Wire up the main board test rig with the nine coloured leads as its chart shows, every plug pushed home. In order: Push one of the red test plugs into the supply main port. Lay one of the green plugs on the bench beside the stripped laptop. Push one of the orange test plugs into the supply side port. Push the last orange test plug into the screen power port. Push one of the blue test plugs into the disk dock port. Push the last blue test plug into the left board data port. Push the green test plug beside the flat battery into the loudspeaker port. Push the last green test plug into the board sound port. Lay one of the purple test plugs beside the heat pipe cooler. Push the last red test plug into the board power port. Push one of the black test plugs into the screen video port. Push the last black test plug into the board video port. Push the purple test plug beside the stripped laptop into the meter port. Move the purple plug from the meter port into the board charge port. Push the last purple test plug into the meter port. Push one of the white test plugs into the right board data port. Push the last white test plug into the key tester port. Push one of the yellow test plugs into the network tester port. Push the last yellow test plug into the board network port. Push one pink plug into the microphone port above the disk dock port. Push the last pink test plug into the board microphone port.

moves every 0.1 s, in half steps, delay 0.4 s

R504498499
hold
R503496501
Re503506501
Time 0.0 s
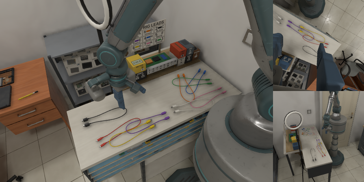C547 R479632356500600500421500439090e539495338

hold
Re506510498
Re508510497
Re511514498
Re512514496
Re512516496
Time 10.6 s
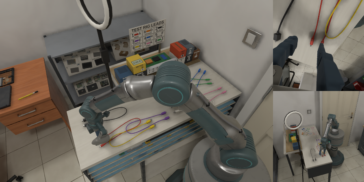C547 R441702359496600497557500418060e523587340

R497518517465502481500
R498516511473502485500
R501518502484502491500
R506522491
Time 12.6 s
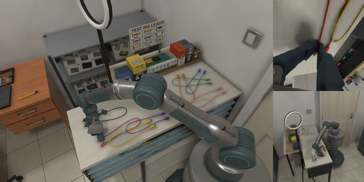C547 R440714363516590460551457425007e508612356

R504454499
R503452501
R503460501
R502474499
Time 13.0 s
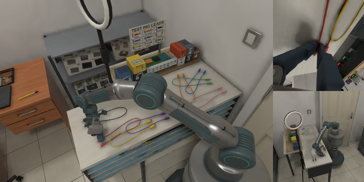C547 R440712362517590459551457426007e509610355

hold
hold
hold
R514492524501518504500
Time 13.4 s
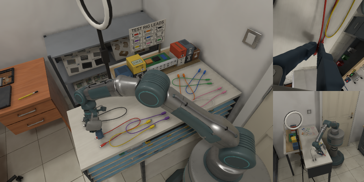C547 R440704362516590460551457425007e511607355

R525486551502536511500
R534478571503548515500
R535478575501554516500
R534478578504556517500
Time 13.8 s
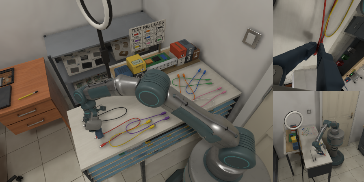C547 R441704363514590459548458423007e512605356

R536478580506554515500
R536478580509554513500
R537480582511554512500
R538482583511552509500
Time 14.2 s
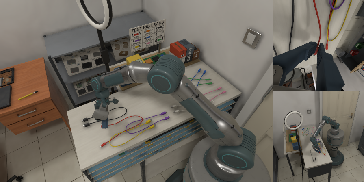C547 R447700379488591460520463409007e526593362

R541486584511552505500
R541492584508550497500
R542496583506548491500
R542502583505548487500
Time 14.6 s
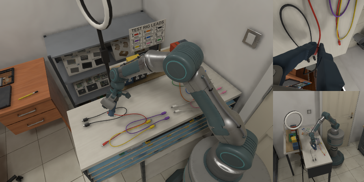C547 R454696397467591475486469406007e538584363

R541504581503548483500
R543506580499546481500
R544508581498546482500
R542508583496546483500
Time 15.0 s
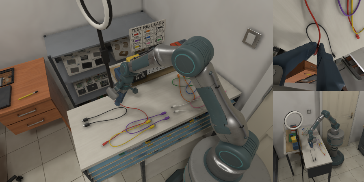C547 R463696415465593491452474416007e543583366

R538510580494544485500
R524518578495536486500
R509524574496526491500
R495526559499514496500
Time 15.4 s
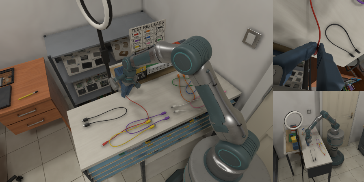C547 R471698433476597499423480439007e543587372

R490522541
R491512518
hold
hold
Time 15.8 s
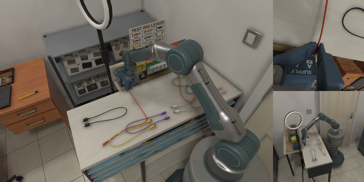C547 R474703448483599499411484456007e540597382

hold
hold
hold
hold
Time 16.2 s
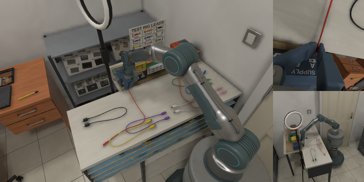C547 R473705451483599500411485456007e539599384

R501498497
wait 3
R497494507498500504500
R496492515497498507500
R495494518
R495496513499500503500
R495498511
